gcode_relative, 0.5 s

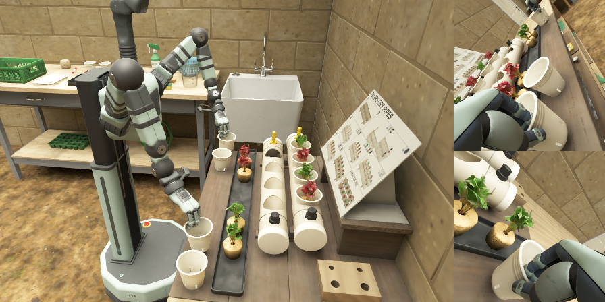R 395 -450 105, 13 -8 -99, 79 -60 15, 0, tips 14 30 104, 17 43 105, 4 41 104, -11 42 103. L 392 177 98, 8 -12 -99, -50 86 -15, 0, tips 14 -32 104, 17 -45 106, 3 -42 104, -11 -42 102. Base. Camera 593 -1178 796, -11 86 -50, 99 13 0

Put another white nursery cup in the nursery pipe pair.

T1 G91 G1 X37.5 Y45.0 Z98.0 A-0.6 B-0.2 C7.8 S0.2
T2 G91 G1 X36.3 Y-22.4 Z88.6 A-0.2 B-0.4 C4.1 S0.2
T2 M100 (thumb) -1.7 0.2 -0.1
